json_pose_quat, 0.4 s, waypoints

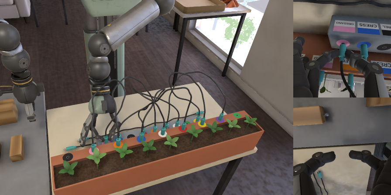R 450 -405 86, 0 -2 -100, -100 1 0, 24, tips 0 -21 129, 23 103 129, 0 20 131, -23 103 129. L 638 -180 86, 55 -7 -83, 6 100 -5, 7, tips 0 13 143, 23 -79 145, 0 -11 145, -23 -79 145. Base. Camera 1162 -278 711, -70 32 -64, 36 93 7
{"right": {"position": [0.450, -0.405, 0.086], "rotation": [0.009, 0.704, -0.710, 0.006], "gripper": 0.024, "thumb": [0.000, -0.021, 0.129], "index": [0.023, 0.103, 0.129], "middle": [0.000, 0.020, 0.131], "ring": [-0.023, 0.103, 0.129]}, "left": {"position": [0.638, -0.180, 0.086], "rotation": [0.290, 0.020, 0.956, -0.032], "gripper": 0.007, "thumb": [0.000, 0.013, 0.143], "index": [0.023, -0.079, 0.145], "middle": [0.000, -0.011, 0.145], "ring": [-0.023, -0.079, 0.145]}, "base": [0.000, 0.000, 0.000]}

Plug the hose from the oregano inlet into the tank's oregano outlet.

{"left": {"position": [0.638, -0.179, 0.076], "rotation": [0.289, 0.020, 0.957, -0.032], "gripper": 0.000, "thumb": [0.000, -0.013, 0.129], "middle": [0.000, 0.029, 0.118]}}
